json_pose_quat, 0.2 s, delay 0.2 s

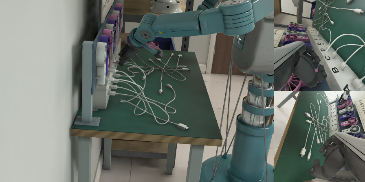R 328 -325 100, 34 -20 -92, 51 86 0, 15, tips 18 26 106, 17 68 108, 7 43 74. L 602 279 136, 58 2 -82, -5 100 0, 1, tips 19 -35 107, 19 -57 108, 7 -45 62. Base. Camera 453 1626 605, 5 -92 -39, -99 -8 6
{"right": {"position": [0.328, -0.325, 0.100], "rotation": [0.197, 0.256, 0.945, -0.054], "gripper": 0.015, "thumb": [0.018, 0.026, 0.106], "index": [0.017, 0.068, 0.108], "middle": [0.007, 0.043, 0.074]}, "left": {"position": [0.602, 0.279, 0.136], "rotation": [0.302, -0.022, 0.953, 0.006], "gripper": 0.001, "thumb": [0.019, -0.035, 0.107], "index": [0.019, -0.057, 0.108], "middle": [0.007, -0.045, 0.062]}, "base": [0.000, 0.000, 0.000]}

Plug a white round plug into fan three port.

{"right": {"thumb": [0.018, 0.025, 0.106]}, "left": {"position": [0.604, 0.280, 0.136], "gripper": 0.000, "thumb": [0.020, -0.046, 0.101], "index": [0.021, -0.047, 0.102]}}
